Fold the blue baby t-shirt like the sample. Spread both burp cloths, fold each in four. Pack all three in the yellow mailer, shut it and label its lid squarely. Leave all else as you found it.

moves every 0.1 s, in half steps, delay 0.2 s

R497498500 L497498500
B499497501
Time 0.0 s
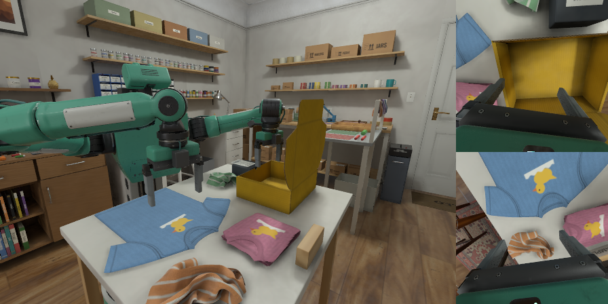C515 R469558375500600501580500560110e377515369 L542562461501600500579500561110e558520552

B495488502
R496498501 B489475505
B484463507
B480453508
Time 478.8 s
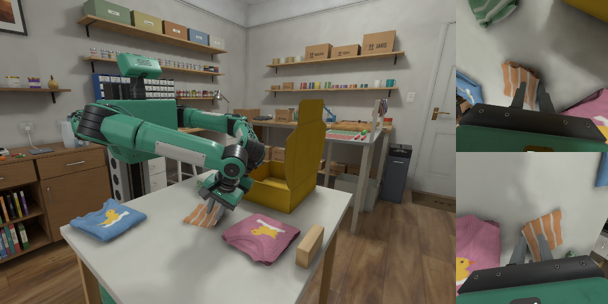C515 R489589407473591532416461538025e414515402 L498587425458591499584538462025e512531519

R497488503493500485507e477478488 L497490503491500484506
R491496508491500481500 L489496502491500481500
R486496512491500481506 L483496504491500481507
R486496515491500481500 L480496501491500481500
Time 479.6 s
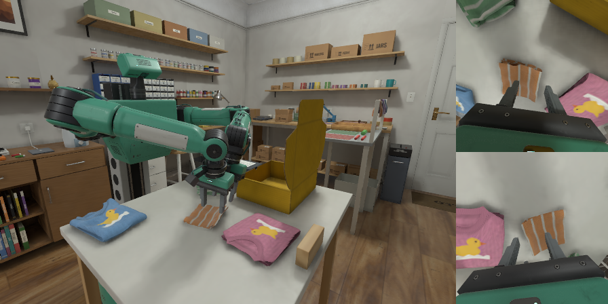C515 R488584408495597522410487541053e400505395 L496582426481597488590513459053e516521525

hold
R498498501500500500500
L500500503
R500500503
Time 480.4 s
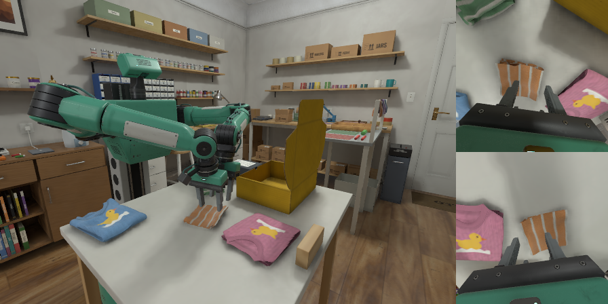C515 R487584409505598518409497541053e395504393 L494582426490598483591503459053e517519526

R504552499 L506552500499500498500e498532494
R503538500499500498500 L503540500e496524493
R501518502 L500520500499500498500e496510495
Le497506497
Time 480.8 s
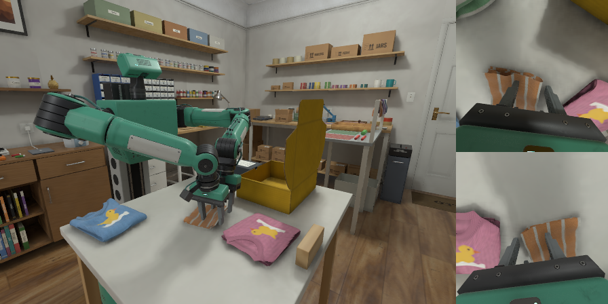C515 R488597409505598518409497541053e397510393 L496595425491598484591502459053e516525525

hold
hold
hold
R498502501500500500493 L500508503499500498493
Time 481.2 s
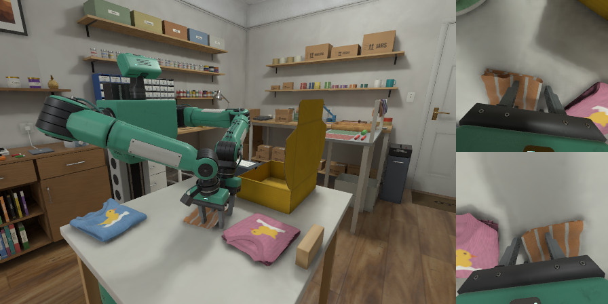C515 R488599409506598517409498541053e398511393 L496596425491598483591501459053e516525525

hold
hold
R501502502
R501502502500500500493 L501508502500500497493
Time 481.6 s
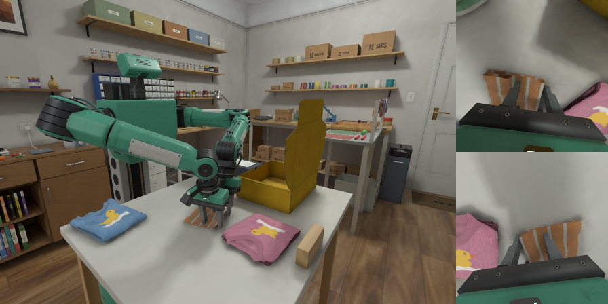C515 R488599409506598518409498541046e398511393 L496596425491598483591501459047e516525525

hold
hold
R500502500499500498492 L501508502499500498490
L501508502499500498490
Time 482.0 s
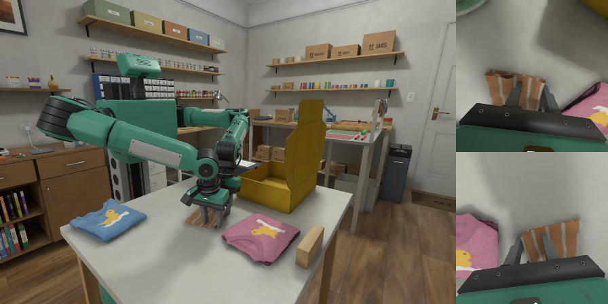C515 R488599409506598518409498541039e398511393 L495596425491598484591501459040e516525524

hold
R498502501500500500493 L501510502500500500495
hold
hold
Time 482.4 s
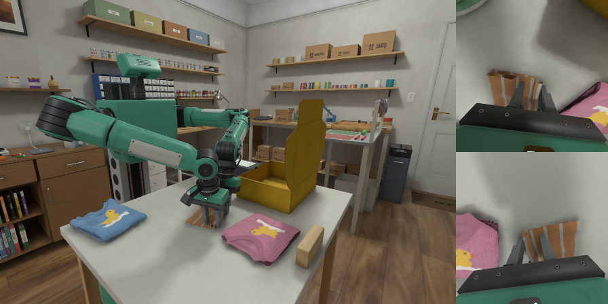C515 R488599409506598517409498541031e398511393 L495596425491598483591501459031e516525525

hold
hold
hold
R500502500500500500494 L504508502499498498492
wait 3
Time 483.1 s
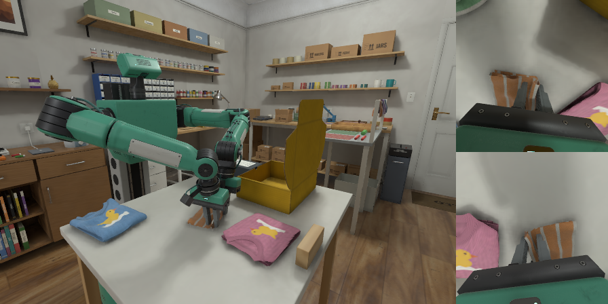C515 R488599409506598517409498541019e398511393 L495596425491598483591502459020e516525525

R500502503500500500493 L501510502500500497492
hold
hold
hold
R498502501500500500495 L500510503500500500495
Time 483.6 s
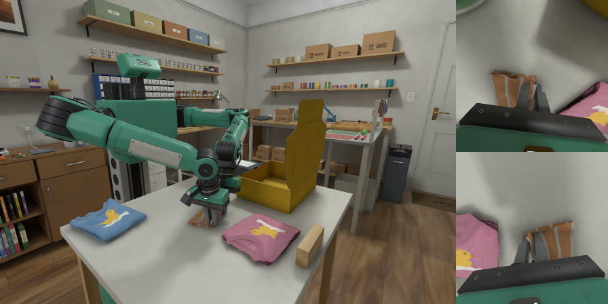C515 R488599409506598517409498541013e398511393 L496596425492598483591501459013e516525524

hold
hold
hold
L501510504500500500495
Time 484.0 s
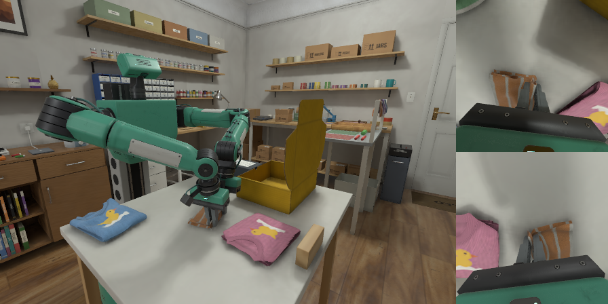C515 R488599409506598517409498541007e398511393 L496596425492598483591501459011e516525524

hold
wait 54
R497490503 L497498505
R494478505499500498500 L492484507
R490464506499500498495 L490468506
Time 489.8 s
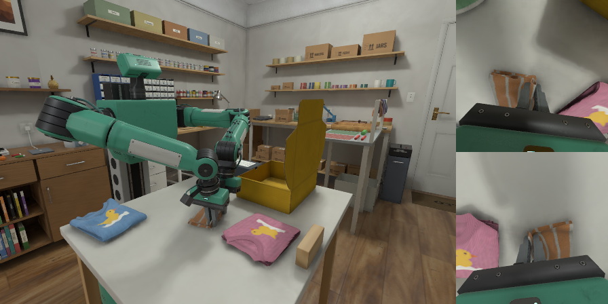C515 R488599409506598518409498541007e398511393 L496596425491598483591501459010e516525525

R487454506 L488454508499500498500
R487450509 L487450509
R485448510499500498500 L484448509
R476440515499504498500 L478440514500504500500
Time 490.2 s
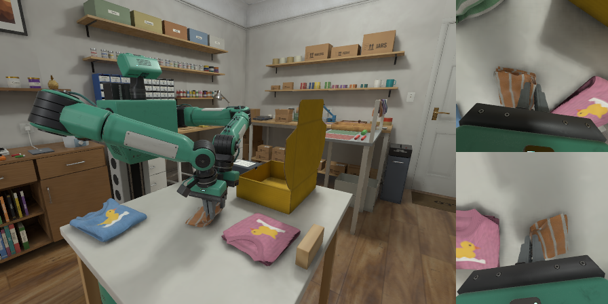C515 R486591410507598517409499541003e395507392 L494590426492598483591500459010e517522526

R467434520500506500500 L470434521500506500500e501462507
R461430526501506502500 L467428523500506500500e501458510
R463426527501506502500 L468426525500506500500e501464510
R474424531500508500500 L481424527501508502500e502466514
